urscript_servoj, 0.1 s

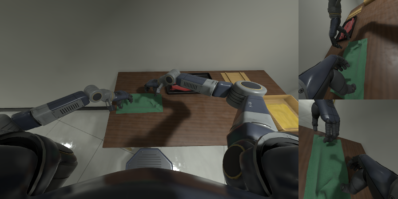R joints 29 73 -101 77 83 -38 -8, 535 -11 88, -3 5 -100, 56 83 2, 57, tips 15 11 124, 21 83 125, 4 83 126, -13 83 122, -27 86 109. L joints 66 71 -110 104 75 -39 -11, 439 158 87, -1 -4 -100, -64 77 -2, 57, tips 14 -11 124, 21 -83 125, 4 -83 125, -13 -83 121, -28 -85 109. Torso joints 645. Base. Head 0 57. Camera 104 1 673, 54 0 -84, 0 -100 0
servoj([0.5034, 1.2661, -1.7562, 1.3468, 1.4454, -0.6706, -0.1366]) # right
rq_move(105) # right
set_thumb([0.015, 0.011, 0.124]) # right
set_index([0.021, 0.083, 0.125]) # right
set_middle([0.004, 0.083, 0.126]) # right
set_ring([-0.013, 0.083, 0.122]) # right
set_little([-0.027, 0.086, 0.109]) # right
servoj([1.1529, 1.2443, -1.9171, 1.8124, 1.3118, -0.6761, -0.1918]) # left
rq_move(105) # left
set_thumb([0.014, -0.011, 0.124]) # left
set_index([0.021, -0.083, 0.125]) # left
set_middle([0.004, -0.083, 0.125]) # left
set_ring([-0.013, -0.083, 0.121]) # left
set_little([-0.028, -0.085, 0.109]) # left
set_torso([0.645])
set_base([0.000, 0.000, 0.0000])
set_head([0.0016, 0.9988])

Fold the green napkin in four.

servoj([0.4424, 1.2404, -1.7030, 1.2416, 1.5861, -0.7237, -0.3882]) # right
rq_move(102) # right
set_index([0.021, 0.084, 0.125]) # right
set_ring([-0.013, 0.084, 0.122]) # right
servoj([1.0881, 1.2424, -1.9019, 1.7542, 1.4304, -0.6974, -0.3675]) # left
rq_move(101) # left
set_thumb([0.015, -0.010, 0.124]) # left
set_middle([0.004, -0.084, 0.125]) # left
set_ring([-0.013, -0.084, 0.121]) # left
set_base([0.000, 0.000, -0.0001])
